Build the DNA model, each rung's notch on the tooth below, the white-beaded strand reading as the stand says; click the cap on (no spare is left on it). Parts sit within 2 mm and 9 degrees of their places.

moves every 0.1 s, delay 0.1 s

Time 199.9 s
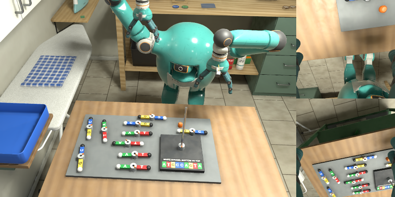C540 R491654553500600500598500478126t500425646i512574647m488574647e452626609 L570683490500600500403500522126t500575645i512426647m488426647e636642521

hold
R500498500 L500497500
R500492501e502491503 L500491501e500503494
R501484502499500500500e503483505 L500483501499500500500e500501491
R501477502e503478505 L501477500e498495493
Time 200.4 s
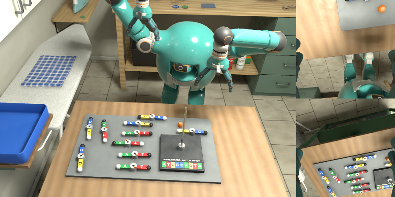C540 R491650554500600499598500478126t500425646i512574647m488574647e453622610 L570678490500600499403500522126t500575645i512426647m488426647e636642519

R500473501e504477503 L501472501499500500500e496491495
R500473501e504476502 L500472501e496487498
R500478501499500501500e502477503 L500477501e497484500
R500479501e501477504 L500479501500500500500e498483502
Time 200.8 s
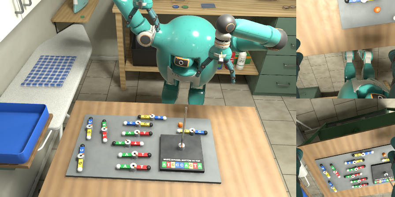C540 R491640555500600499598500478126t500425646i512574647m488574647e454614611 L570668490500600498402500522126t500575645i512426647m488426647e635638518

R500478501e502477504 L500478501e498482502
R501479501e502477504 L500478500e498482504
R501480501e501477504 L500479500e497482504
R500480500e501477503 L500480500e497482506
